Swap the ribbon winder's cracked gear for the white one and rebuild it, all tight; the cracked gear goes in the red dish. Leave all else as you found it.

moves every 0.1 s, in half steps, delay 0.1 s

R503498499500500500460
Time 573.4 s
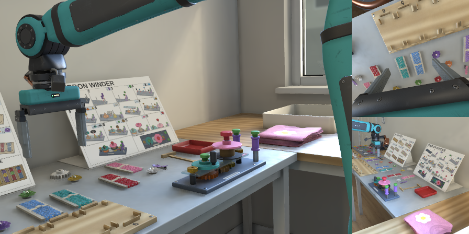C508 R434539438500600500427500431110

R508498502500500500460
R518498508500500500460
R540498519500498500464
R564500530
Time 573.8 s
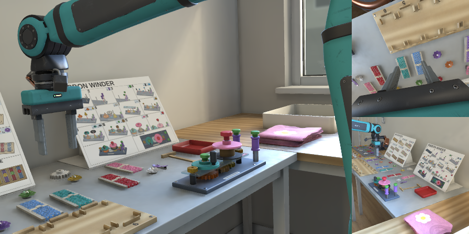C508 R437539440500600500427500431038

R591502545499498502500
R614504557499496502500
R630504566
R636506568502496501500
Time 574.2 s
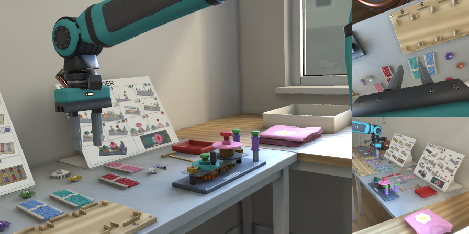C508 R452540447499600499429499430038

R638506568503496499500
R638506568503496499500
R639506571501496498500
R639506571501496498500
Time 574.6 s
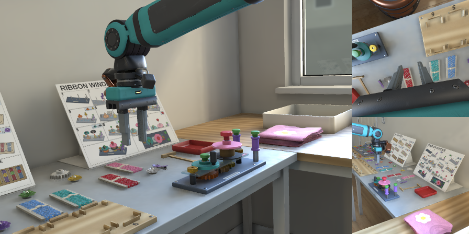C508 R476541460499600500430499428038

R640506569501496498500
R636506568503494499500
R625506562
R609508555501496498500
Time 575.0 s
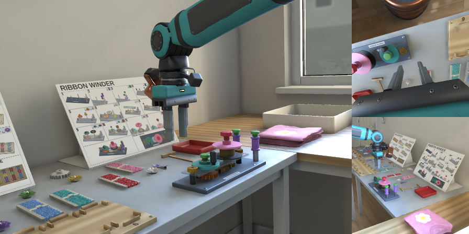C508 R503543473499600500433499426038

R582510540
R555514526501498498500
R529512513
hold
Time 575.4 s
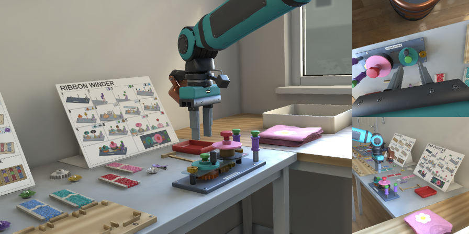C508 R514546479499600499433499425038

hold
R503496499
hold
hold
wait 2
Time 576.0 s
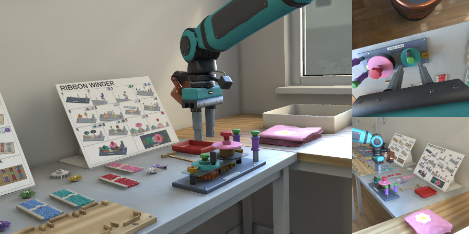C508 R515546479500600500434500425038

R501496498
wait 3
R499512497
R499526497
R499548497
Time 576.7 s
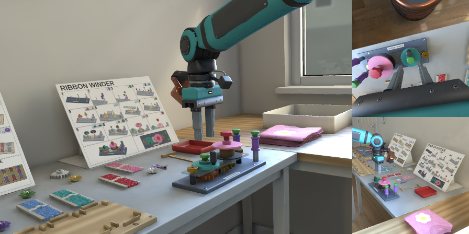C508 R515547479500600500434500425038

R501558496
R501554496
R501538498
R501520498
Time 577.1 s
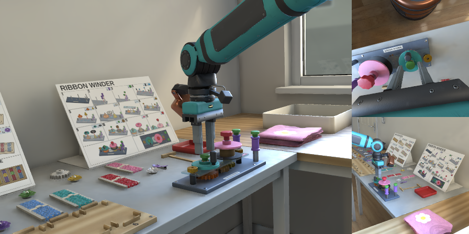C508 R515555479500600500434500425038

hold
hold
hold
R501498498500500500462
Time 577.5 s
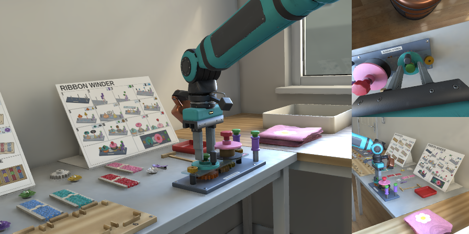C508 R515558479500600500434500425038

hold
hold
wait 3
R501488498
R501476498
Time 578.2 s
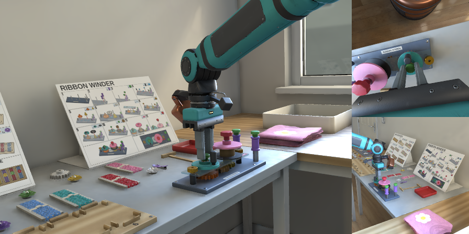C508 R515558479500600500434499425023

R501464498
R498454499
R484470503
R466486508
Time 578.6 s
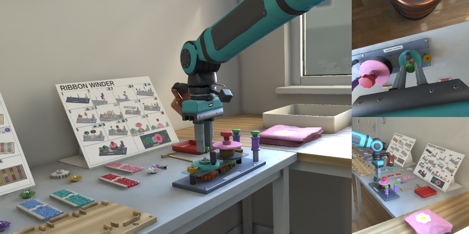C508 R514552479500600500433500425023

R438514516
R416540522
R399564529
R394576530
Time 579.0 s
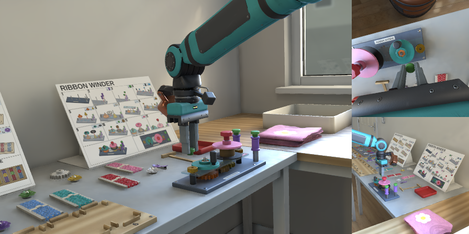C508 R501558483500600500434500425023

R416576522
R443570514
R474552504
R491536501
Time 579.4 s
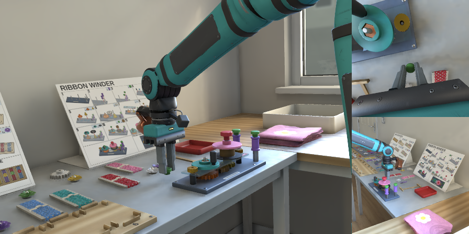C508 R489571487500600499434500425023

hold
R500504500502500501515
hold
R501498498
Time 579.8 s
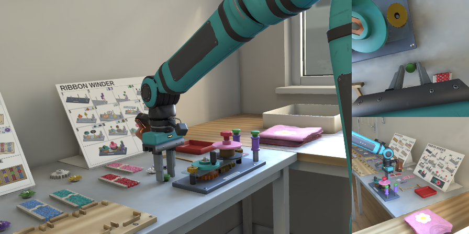C508 R488573487500600500434500425038

hold
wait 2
R503486499
R505470497
R514444494
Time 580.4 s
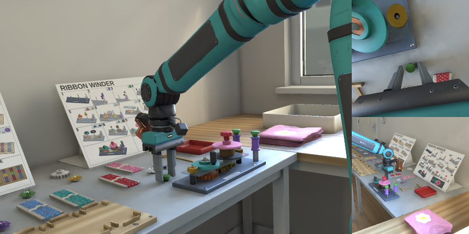C508 R488572487500600500434500425038

R530426491500500500508
R565424480
R595432471
R611450466
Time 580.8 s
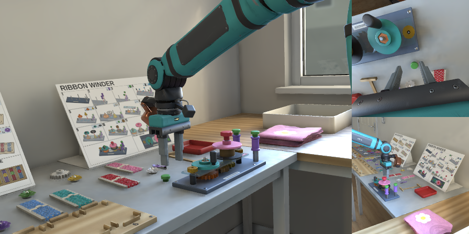C508 R496560485500600500434500425046

R607470466
R579500476
R552524483
R526532491
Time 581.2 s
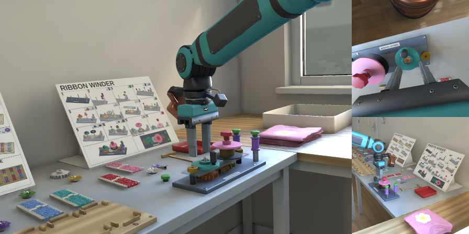C508 R513557479499600500433500425046

R512528495
R503516499
R501506498500500500460
R501498498500500500460
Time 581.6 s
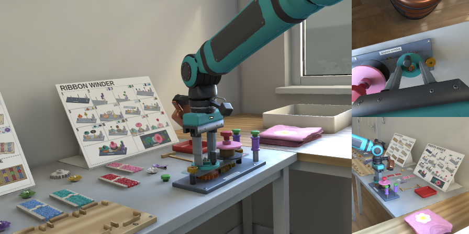C508 R515561479500600500434500425038

R501496498500500500463
hold
hold
hold
R501484498
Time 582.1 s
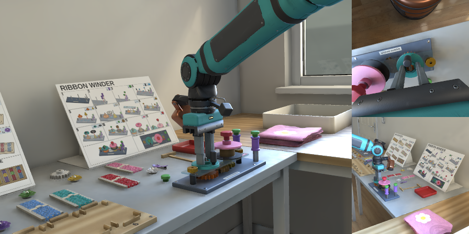C508 R515561479500600500434500425028

R501468498
R499438496500502500500
R496418492500508500500
R482422478500528500500
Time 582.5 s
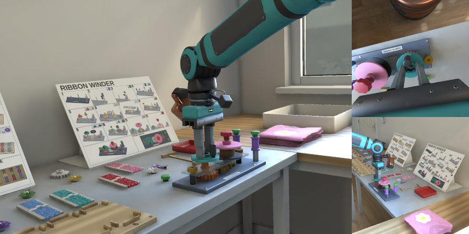C508 R514553479500600500432500426028

R466446460500550500500
R450486440500576500500
R439518428500594500500
R431542420500606500500
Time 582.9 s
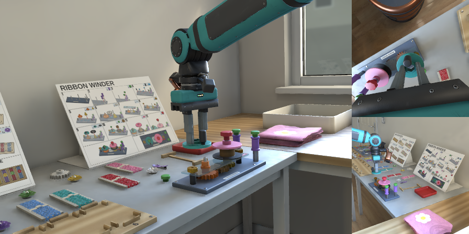C508 R508547472500600500412500452028

R429552419500608500500
R435566425499598502500
R446578437499582502500
R465584458499556502500
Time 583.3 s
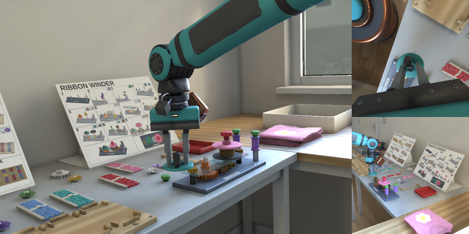C508 R495559457500600501402500519028

R481580475498532499500
R493562489
R497540495500504500500
R501518498
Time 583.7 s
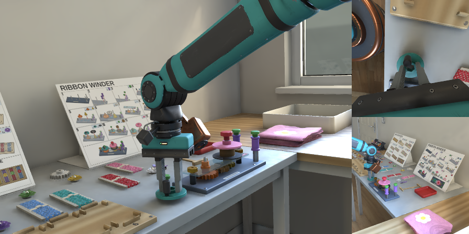C508 R492572454501600500405501533028

R503504499501500503517
hold
R503498499500500500500
hold
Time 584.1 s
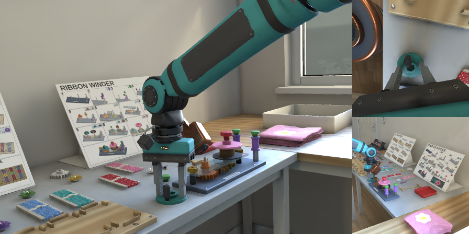C508 R492572454500600500405500533045

hold
hold
R502486501
R505472504500504500500
R514448515500512500500
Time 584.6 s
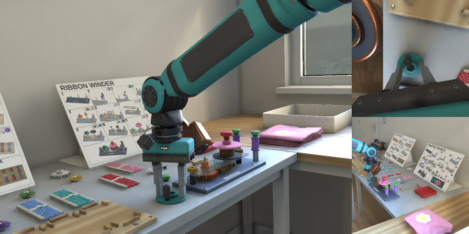C508 R492572454500600500406500533045

R528432530500524500500
R552422556500544500500
R572422579500560500497
R585424596500572500500
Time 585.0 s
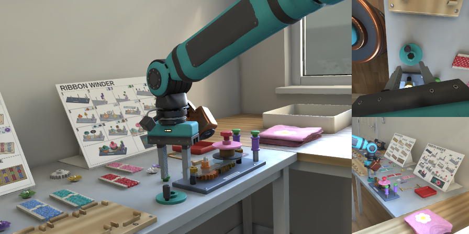C508 R498560461500600500413500550045

R592426602500576500500
R594428603501580498500
R594430603501580498500
R591434598501576498500
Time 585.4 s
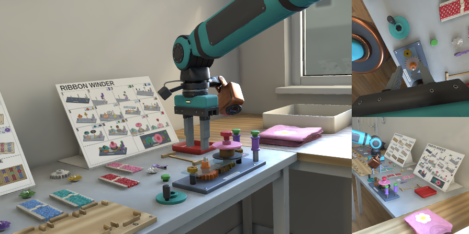C508 R514547479499600499445500584042

R585444591501570498500
R570472577501558498500
R554502561501546498500
R534532538501530498500
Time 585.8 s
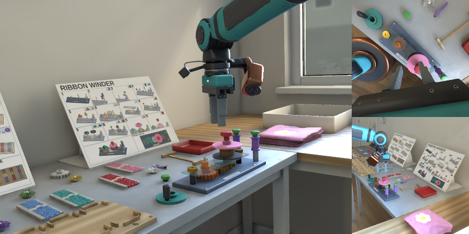C508 R528539494499600499483500599042

R519548521501518498500
R508546507
R504534501
hold
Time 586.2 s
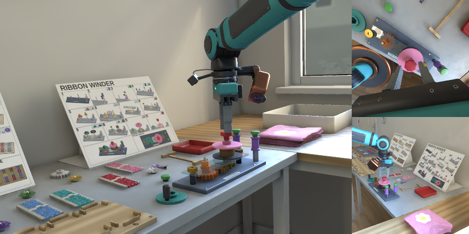C508 R532547498500600499494501600042

R501504498502500501460
R499498497502500501460
R499498497500500500460
R499498497500500500490
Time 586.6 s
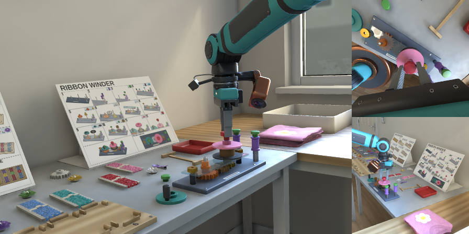C508 R532548498500600500494500600030

R499498497500500500490
R499498497500500500490
hold
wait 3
R499498497500454500500
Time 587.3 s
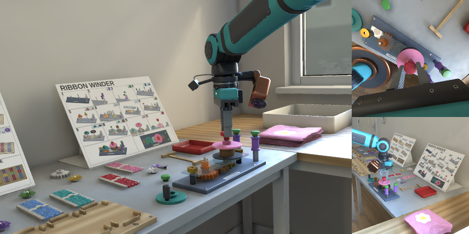C508 R532548498500600500494500600030

R499498497500408500500
R499498497500374500500
R499498497500368500500
R499498497500366500500
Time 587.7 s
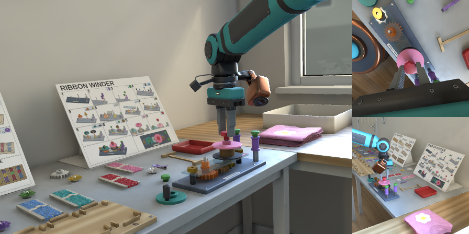C508 R532548498500600500445500583030

R499498497500368500500
R499498497500368500500
R501498496500368500500
R501498496500368500500
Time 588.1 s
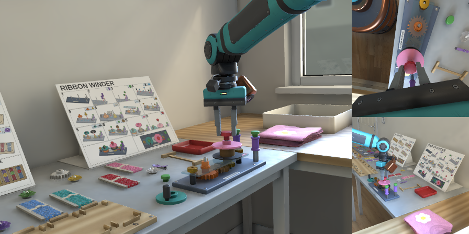C508 R532548498500600500401500517030

R501498496500368500500
R501498496500368500500
R501498496500368500500
R501498496500368500500
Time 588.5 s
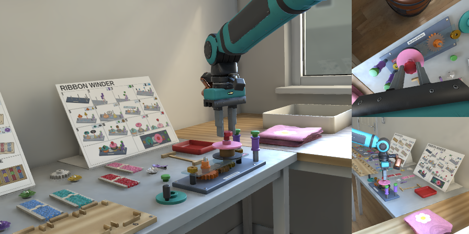C508 R531548498500600500427500432030

R501498496500368500500
R501498496500368500500
R503498499500370500500
R503498499500370500500
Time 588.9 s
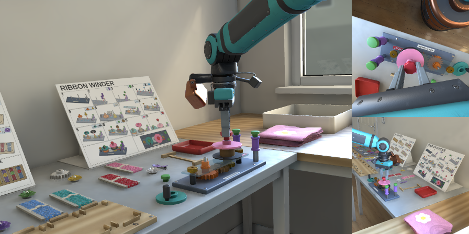C508 R531548498500600500500500400030

R503498499500368500500
R503498499500368500500
R503498499500368500500
R503498499500368500500
